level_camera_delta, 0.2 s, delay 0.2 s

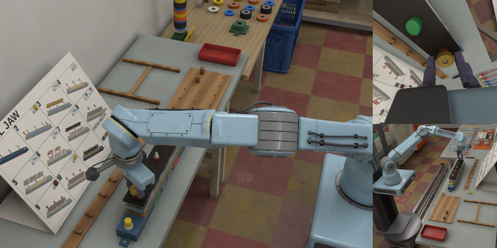R -141 890 789, 0 100 0, 65 0 -76, 34. Base. Camera 1003, 0 66 75, 100 0 0

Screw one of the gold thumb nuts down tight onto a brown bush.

R494500486500397500500 B500500500
